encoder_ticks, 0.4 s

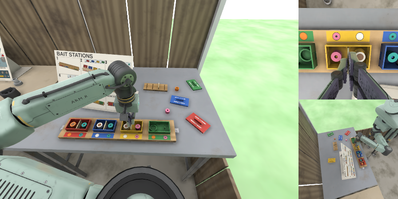R joints -73 102 75 135 -110 -92 -52, 547 15 74, 0 0 -100, 21 98 0, 2. Torso joints 612. Base. Camera 235 -14 523, 69 -12 -72, -17 -98 0
1219,3212,2898,3586,802,1004,1452,2,612,0,0,2048

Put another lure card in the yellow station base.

1219,3206,2909,3591,813,1009,1450,0,612,0,0,2048
